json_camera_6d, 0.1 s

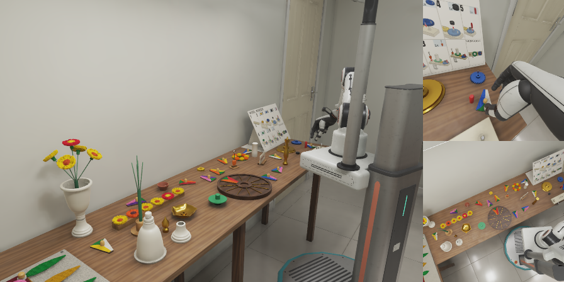R 733 -28 2241, -36 91 22, -11 -28 95, 27, tips 21 33 176, 21 101 178, 9 61 105, -14 57 94, -31 55 85. Base. Camera 681, 1 -96 -29
{"arm": {"position": [0.733, -0.028, 2.241], "rotation": [-0.925, -0.321, -0.204, -0.114, -0.277, 0.954], "gripper": 0.027, "thumb": [0.021, 0.033, 0.176], "index": [0.021, 0.101, 0.178], "middle": [0.009, 0.061, 0.105], "ring": [-0.014, 0.057, 0.094], "little": [-0.031, 0.055, 0.085]}, "base": [0.000, 0.000, 0.000]}

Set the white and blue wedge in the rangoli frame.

{"arm": {"position": [0.731, -0.012, 2.245], "rotation": [-0.924, -0.323, -0.203, -0.114, -0.276, 0.955], "gripper": 0.027, "thumb": [0.021, 0.033, 0.176], "index": [0.021, 0.100, 0.178], "middle": [0.009, 0.062, 0.105], "ring": [-0.014, 0.057, 0.094], "little": [-0.030, 0.056, 0.085]}, "base": [0.000, 0.000, 0.000]}
